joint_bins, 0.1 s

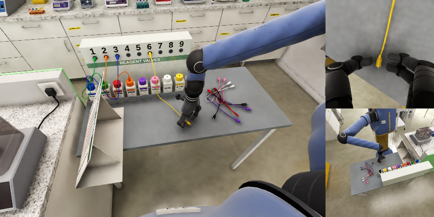R joints 103 49 -125 127 -65 -8 -141, 568 -275 818, -1 0 -100, 57 -82 0, 30, tips 0 -27 159, 15 26 160, -15 26 160. Torso joints 696. Base. Camera 130 -26 1507, 62 -16 -77, -25 -97 0

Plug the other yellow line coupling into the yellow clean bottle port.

127 128 128 127 129 127 127 51 128 128 128 128 128 128 128 128 128 128 128 128 128
